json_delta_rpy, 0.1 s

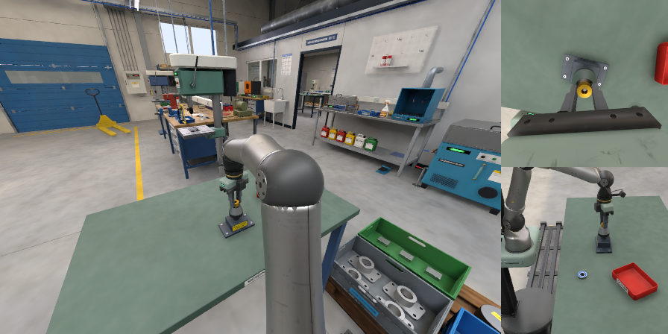R 520 -137 130, 0 0 -100, 32 -95 0, 27. Camera 11 102 569, 76 -46 -45, -52 -85 0

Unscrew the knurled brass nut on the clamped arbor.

{"arm": {"rotation": {"roll": 0.1, "pitch": 0.0, "yaw": 12.1}, "grip": 0.00}}
